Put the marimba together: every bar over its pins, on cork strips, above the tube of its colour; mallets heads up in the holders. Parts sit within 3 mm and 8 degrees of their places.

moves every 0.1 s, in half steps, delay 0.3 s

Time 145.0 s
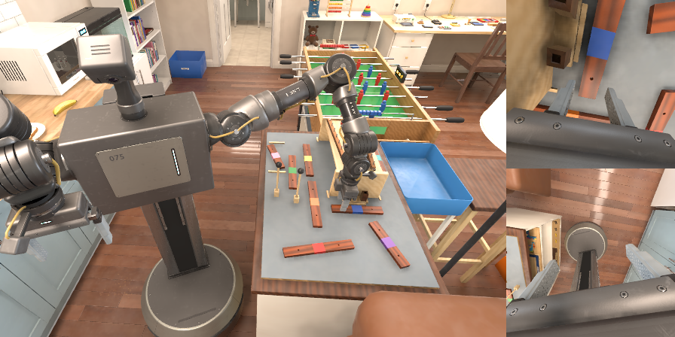C542 R409621325500600500405500468110e346548318 L585704422500600500494500400050e567591461

L498504499
hold
L500500500500500500475
hold
hold
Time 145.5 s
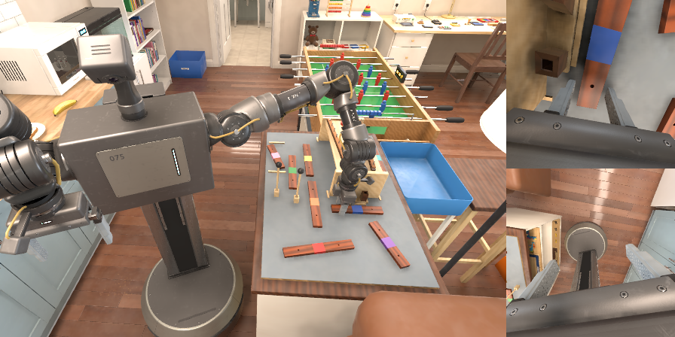C542 R409621325500600500405500468110e346548318 L585709422500600500494500400050e568593460

hold
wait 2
L500496500
L500486500
L500470500
L500448500
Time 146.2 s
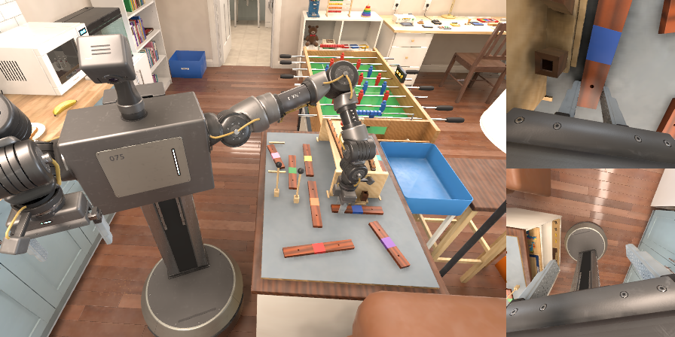C542 R409621325500600500405500468110e346548318 L585709422500600500494500400033e568593460

L499426502
L497404501
L498394503e461436524
L502390517
L503398536
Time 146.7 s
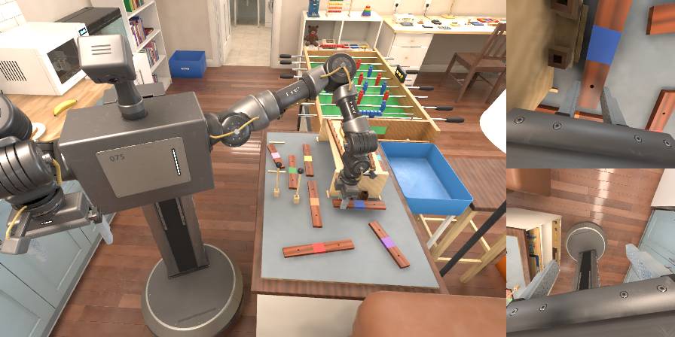C542 R410621325500600500405500468110e346548318 L585699422500600500494500400033e565586462

L504414559
L505430581
L508446596
L509458603
L507466607
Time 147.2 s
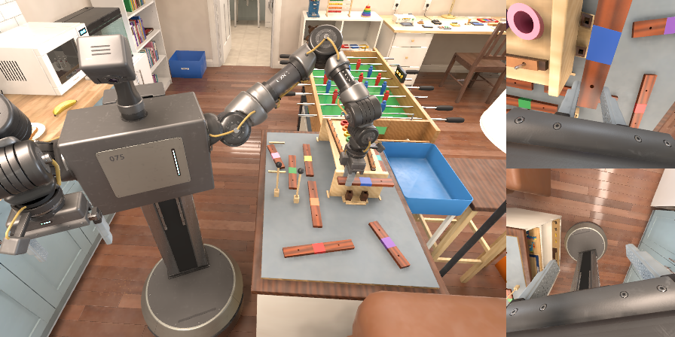C542 R409621325500600500405500468110e346548318 L585673429500600500494500400033e552569470

L507466607
L507464607
L507470602
L505500585
L505534560
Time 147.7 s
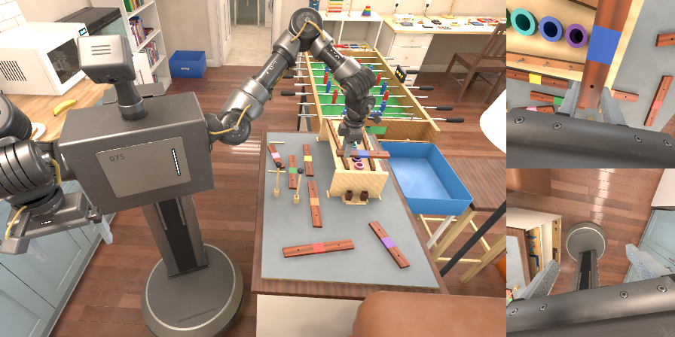C542 R410621325500600500405500468110e346548318 L588661458500600500494500400033e535559481

L504546530
L503538511
L500520500
hold
hold
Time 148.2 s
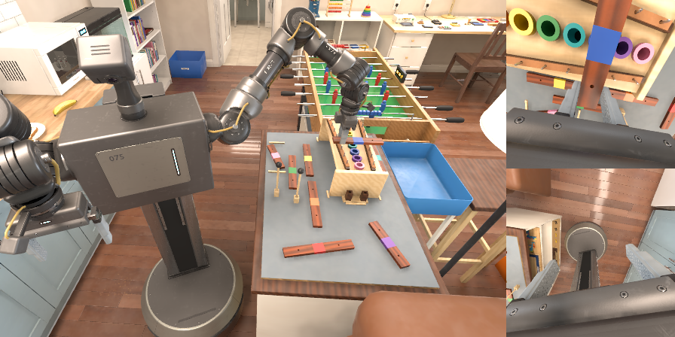C542 R409621325500600500405500468110e346548318 L589664474500600500494500400033e534562484

hold
L500500500
L500504500
L501508498
L501512498
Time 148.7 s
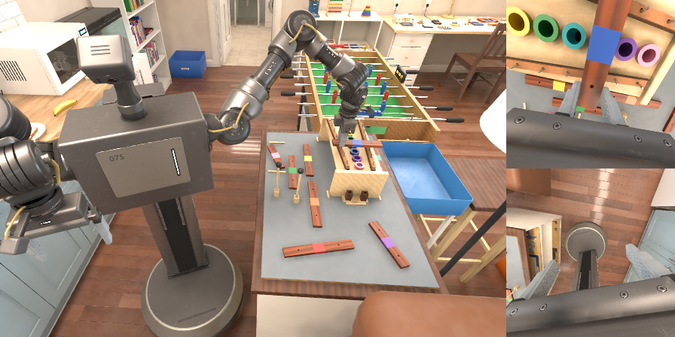C542 R409621325500600500405500468110e346548318 L589667474500600500494500400033e535563485

L500512500
L500512500
L500516500
L500518500
L500518500
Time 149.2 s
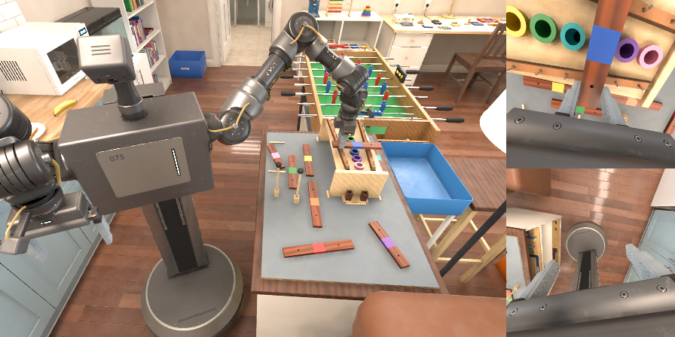C542 R409621325500600500405500468110e346548318 L589669474500600500494500400033e536565485

L498514499
hold
hold
L500500500
hold
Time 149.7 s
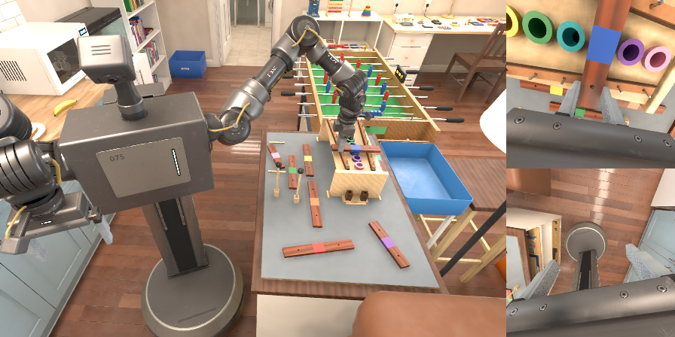C542 R410621325500600500405500468110e346548318 L589674474500600500494500400033e538567486

hold
hold
L500500500500500500510
L500500500500500500508
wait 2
L500492500
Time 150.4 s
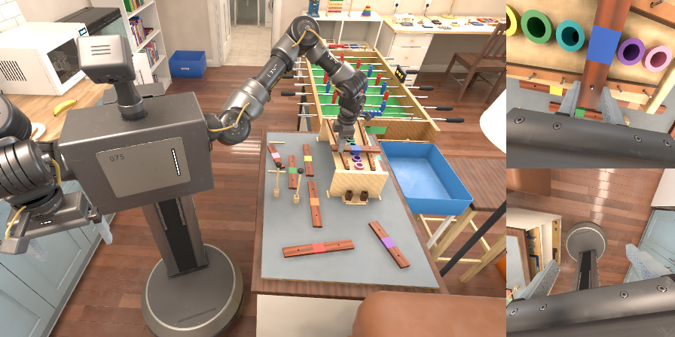C542 R409621325500600500405500468110e346548318 L589674474500600500494500400041e538567486

L500480500
L496464491500500500509
L490450474
L481460448500498500500
L471490420500494500500
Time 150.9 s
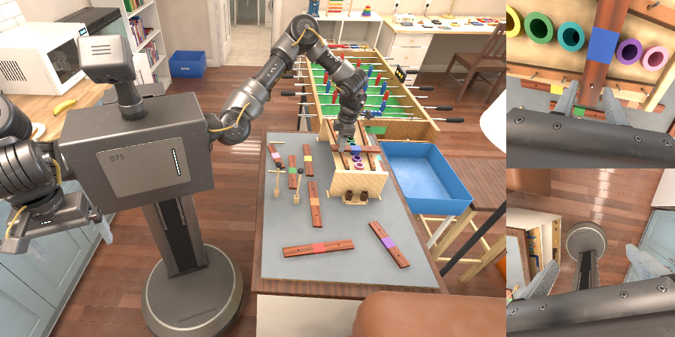C542 R410621325500600500405500468110e346548318 L589670473500600500494500400041e537565485

L465514398500494500500
L463524393499494502500
L465524394499494502500
L463522393500494500500
L463522393500494500500e549524470
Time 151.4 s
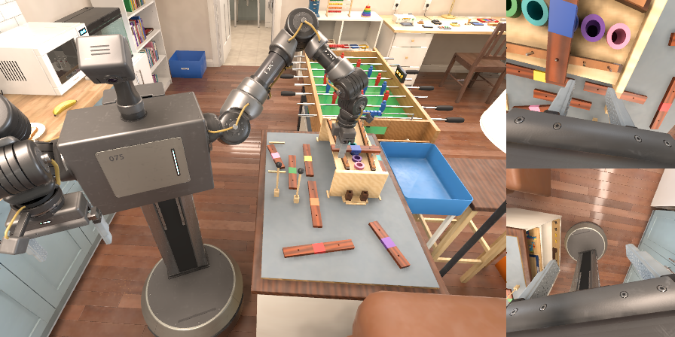C542 R409621325500600500405500468110e346548318 L582667456500600500497500400050e536562482

L462522392498494499500
L463522393497494501500
L463522393499494502500
L463524393500494500500
L463524393500492500500
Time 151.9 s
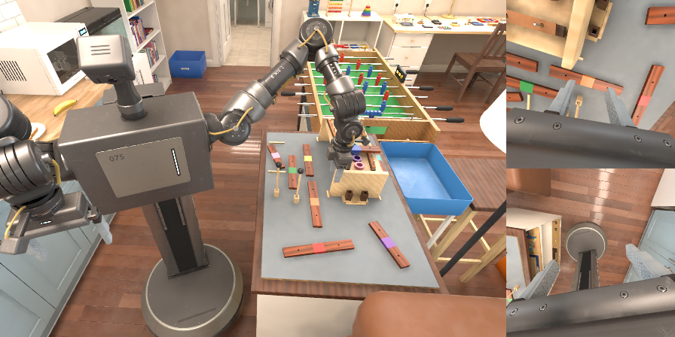C542 R409621325500600500405500468110e346548318 L572673425500600500503500400050e551568472

L463522397
L467518406499494502500
L471518413498494499500
L475522422
L477528430498496499500e521506413
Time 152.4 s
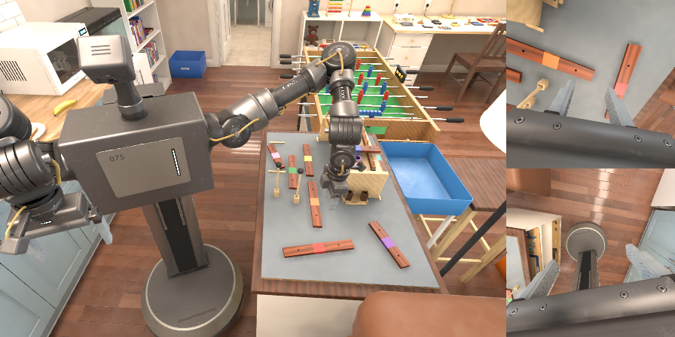C542 R409621325500600500405500468110e346548318 L563679402500600501508501400050e564579457

L478534433e507470401
L478554440499498502500e505482400
L483572452499498502500e508510408
L492566473
L500546488
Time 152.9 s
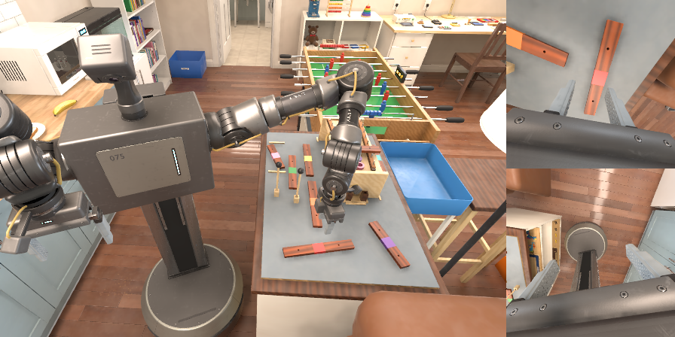C542 R409621325500600500405500468110e346548318 L557688382500600501512501401050e572584430

L501522498
hold
L497498501498500499500
L498500499
hold
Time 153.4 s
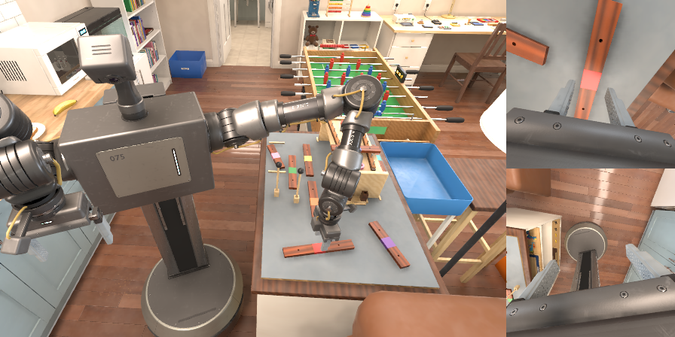C542 R410621325500600500405500468110e346548318 L556698378500600500513500401050e573588421

hold
hold
L500512500
L500526500
L500538500
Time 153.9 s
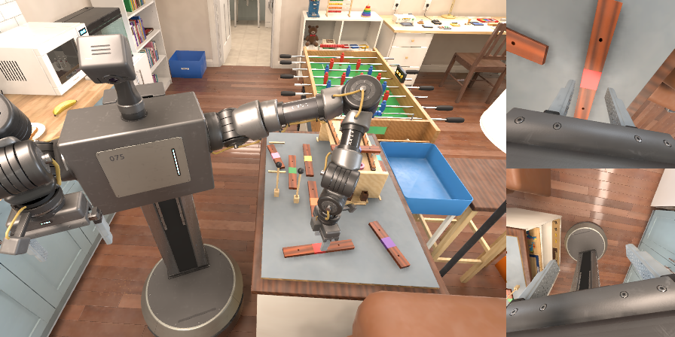C542 R410621325500600500405500468110e346548318 L556699378500600500513500401050e573588421

L502544501
L502538501
L499524502
L499510502
hold
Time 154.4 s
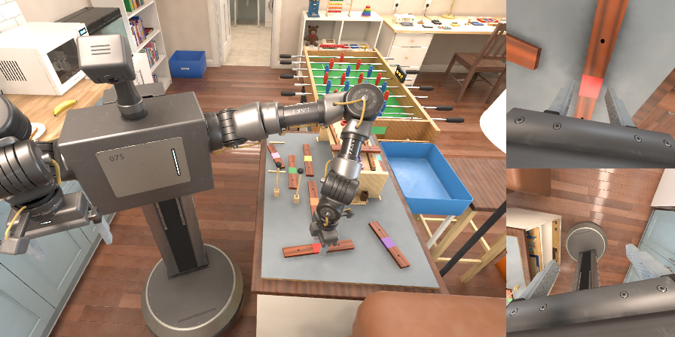C542 R410621325500600500405500468110e346548318 L556708378500600500513500401050e574593417

L498500499
L500500500500500500475
L500500500
L500500500
hold
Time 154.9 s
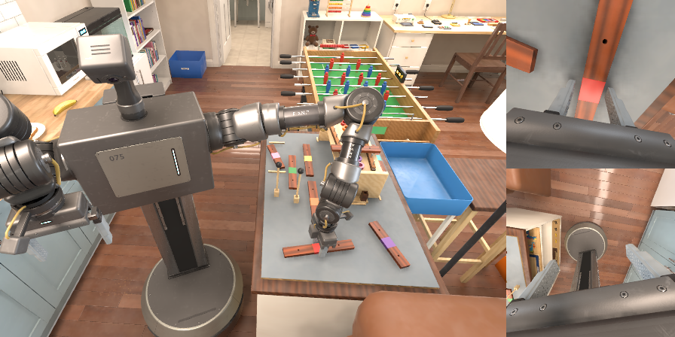C542 R409621325500600500405500468110e346548318 L556709378500600500513500401046e574594416

L500498500
L500486500
L500470500
L498444499
L497422501
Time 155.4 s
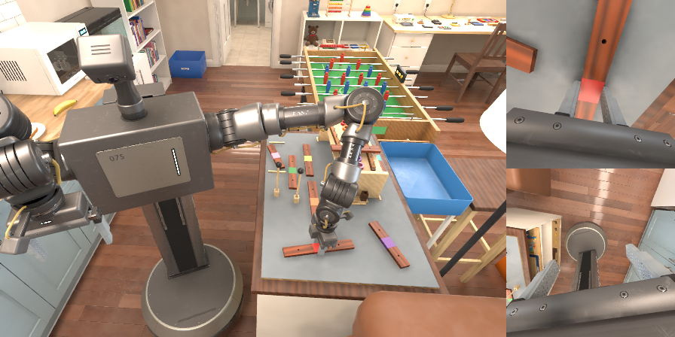C542 R409621325500600500405500468110e346548318 L556709378500600500513500401033e574594416

L500400500
L501390503
L502384508
L505388519502502501500
L514400540
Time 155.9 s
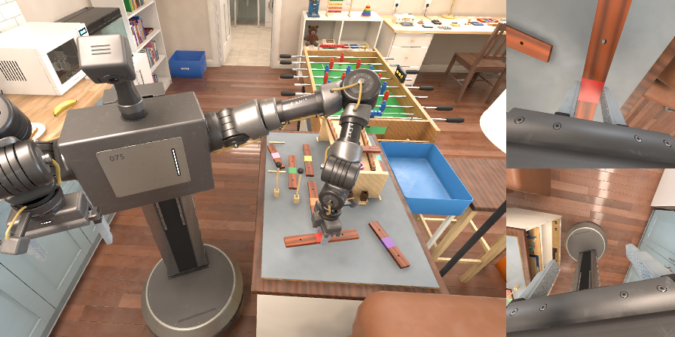C542 R409621325500600500405500468110e346548318 L556687378500600499513499401033e571582426

L523416565502502501500e472474596
L531440588500504500500e463478608
L537462603501504498500e453474605
L537482610503504499500e448476602
L536490612503504499500e445480595
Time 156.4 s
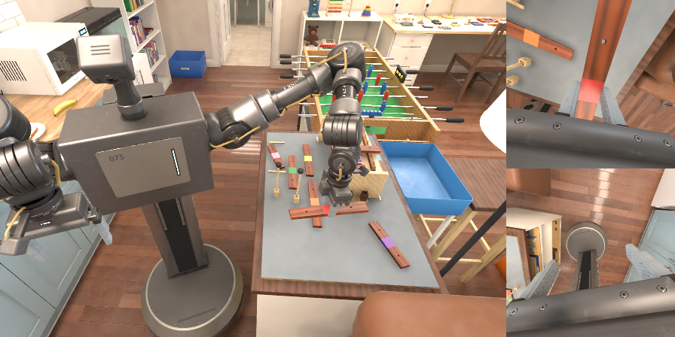C542 R409621325500600500405500468110e346548318 L560664390500600499511499401033e564573449

L538494613e442482589
L540494614500504500500
L538494613500504500500
L538494613501504498500
L537494610503504499500
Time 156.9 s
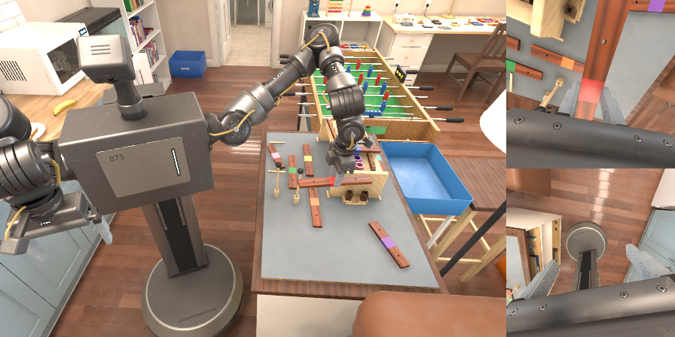C542 R409621325500600500405500468110e346548318 L570661418499600499508499400033e550569473

L538494608503504499500
L538494608501504498500
L539494611501504498500
L539494611501504498500
L538492608501504498500
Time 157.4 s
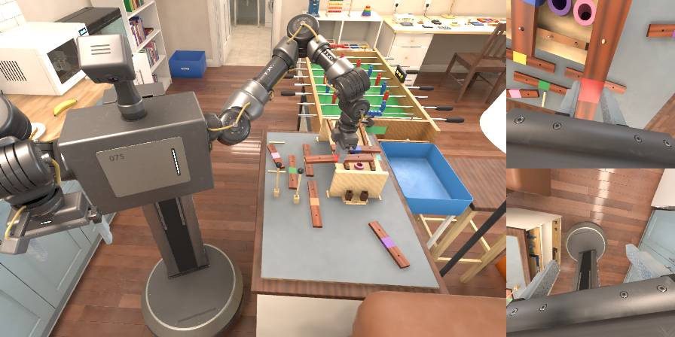C542 R409621325500600500405500468110e346548318 L580660447500600500504500400033e537566486

L538492608502504501500
L538494608502504501500
L538494608503504499500
L538494608501504498500
L539494611501504498500
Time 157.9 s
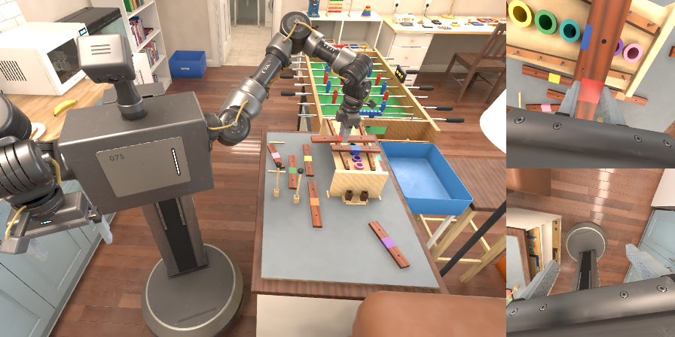C542 R409621325500600500405500468110e346548318 L589658472499600499501499400033e533566489

L538494608501504498500
L539494606503504499500
L538494608502504501500
L538496608500504500500
L537500605501504498500
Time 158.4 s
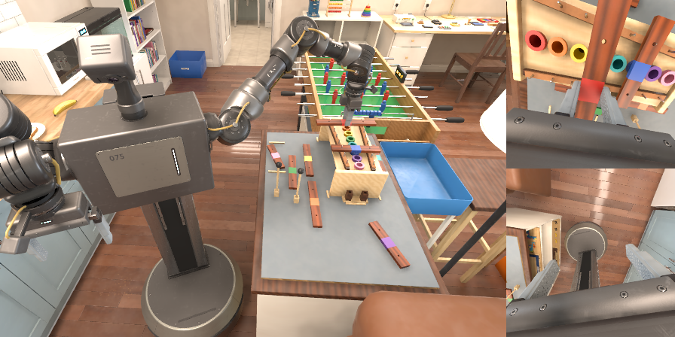C542 R409621325500600500405500468110e346548318 L600657503500600500497500400033e540570486

L530524585
L523548558503504499500
L513554530
L505542507
L499524497
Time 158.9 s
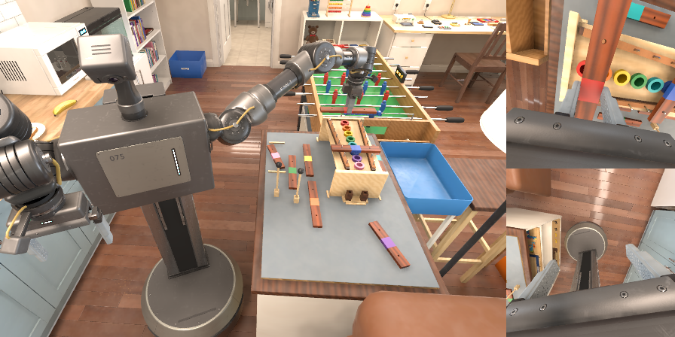C542 R410621325500600500405500468110e346548318 L608659526500600500494500400033e552583482

hold
hold
hold
hold
L501504498497498501500
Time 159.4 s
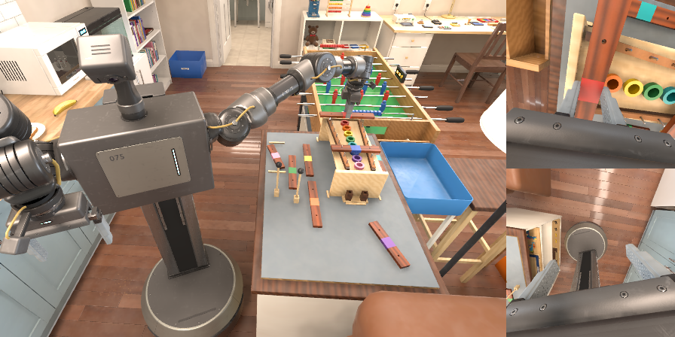C542 R409621325500600500405500468110e346548318 L609667528500600500493500400033e554592483

L501508498
L500510500497500501500
L500512500
L500516500
L500518500
L500518500
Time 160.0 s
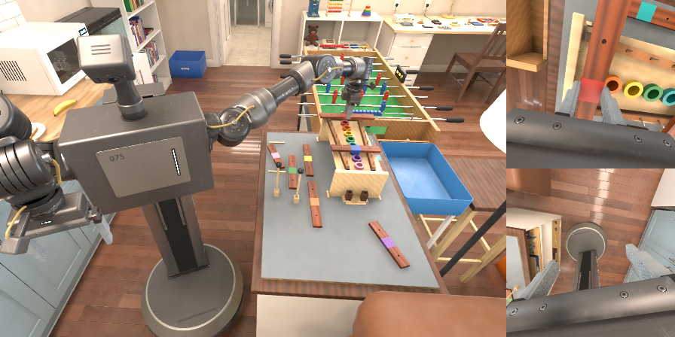C542 R409621325500600500405500468110e346548318 L609668528500600499494499400033e555593483

L500516500
L500510500
hold
hold
hold
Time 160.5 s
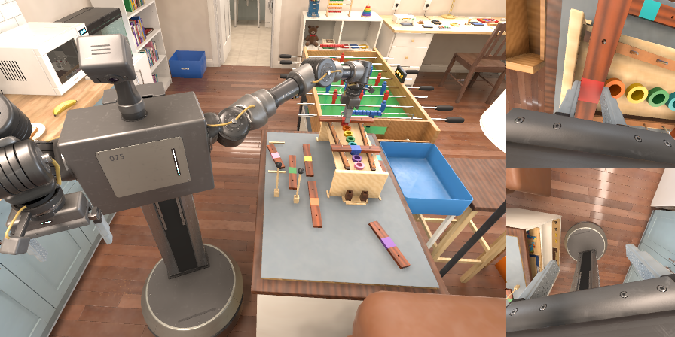C542 R409621325500600500405500468110e346548318 L609673528499600498494498400033e555596483

L500500500500500500510
L500500500500500500508
hold
hold
L498492499
L498480499
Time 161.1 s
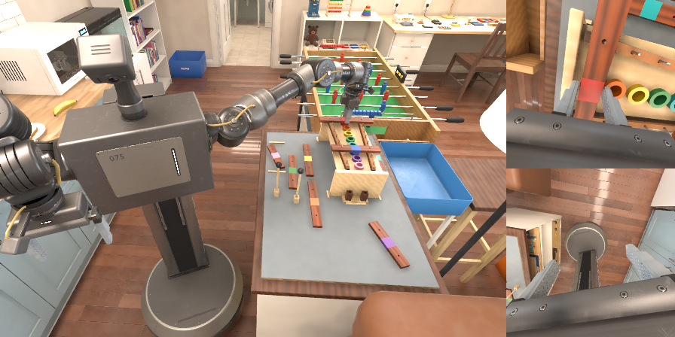C542 R409621325500600500405500468110e346548318 L609673528500600498493498400043e555597483

L496458500501500498509
L490436497501504498500
L468440491500512500500
L438470484500526500500
L420500476498536499500
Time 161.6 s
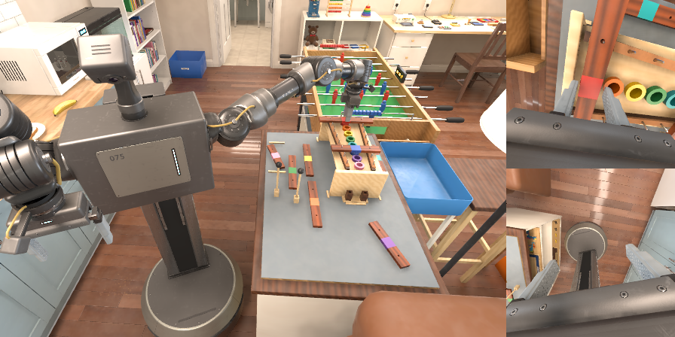C542 R410621325500600500405500468110e346548318 L609668528500600499493499400041e554590483

L412510474498538499500
L410514473500538500500
L412516474500538500500
L413518472499540502500
L413518472499540502500
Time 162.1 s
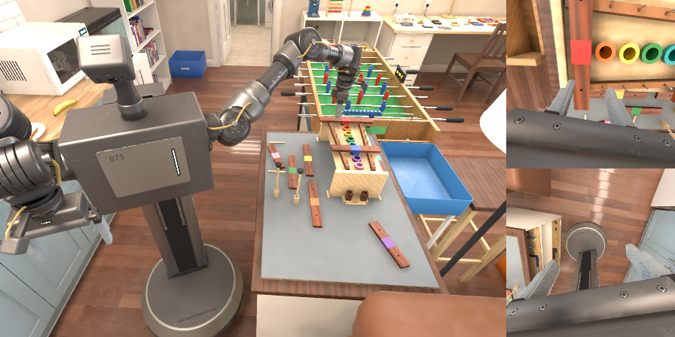C542 R409621325500600500405500468110e346548318 L592664523501600499468499405050e534571492

L416516474500538500500e459448484
L419514478500534500500e491434449
L420512476499532502500e513436436
L417514472499534502500e516450442
L414516473500538500500e512464454
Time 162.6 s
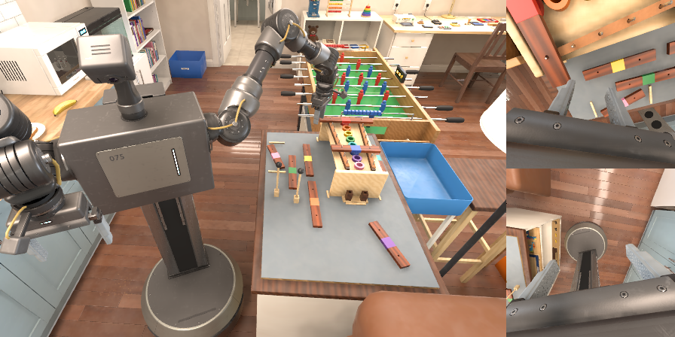C542 R409621325500600500405500468110e346548318 L570668517501600500438500422050e521558490

L413518475498538499500e516474459
L413518475498538499500e527484460
L413524475500538500500e533496470
L418536475500536500500e519510499
L426560477500534500500e506530531
